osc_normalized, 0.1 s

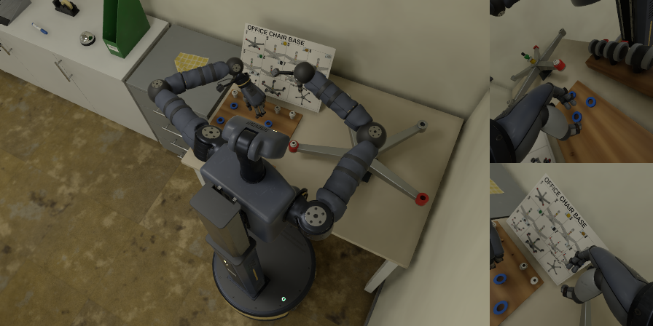R 520 168 1023, -1 -1 -100, 84 55 -1, 34, tips 15 22 124, 24 71 126, 7 71 125, -10 40 66, -22 39 60. L 379 308 882, -1 0 -100, 10 99 0, 35, tips 15 -22 124, 24 -72 125, 6 -72 126, -10 -40 66, -21 -40 59. Base. Camera -302 -423 2300, 29 37 -88, 65 -76 -11

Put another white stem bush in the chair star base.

[-0.013, 0.061, -0.055, 0.001, -0.002, 0.034, 0.31, 0.000, 0.000, 0.000, 0.000, 0.000, 0.000, 0.000, 0.000, 0.000, 0.000, 0.000, 0.000, 0.000, 0.000, 0.000, 0.001, 0.009, -0.017, 0.000, -0.005, 0.003, 0.27, 0.000, 0.000, 0.000, 0.000, 0.000, 0.000, 0.000, 0.000, 0.000, 0.000, 0.000, 0.000, 0.000, 0.000, 0.000, 0.000, 0.000, 0.000]
